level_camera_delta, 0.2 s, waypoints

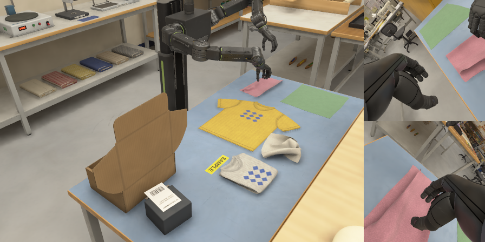R 430 825 1697, 0 100 0, 72 0 69, 39, tips 13 13 104, 17 65 105, 3 65 105, -10 65 102, -23 67 91. L 508 730 1901, 0 100 0, -76 0 65, 40, tips 13 -13 105, 17 -65 106, 3 -66 106, -11 -66 102, -23 -68 92. Base. Camera 882, -2 55 84, 100 4 0

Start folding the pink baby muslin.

R508534504500501500499t500500500m500500500r500500500l500500500 L500500501500501500499t500500500i500500500m500500500r500500500l500500500 B500500500
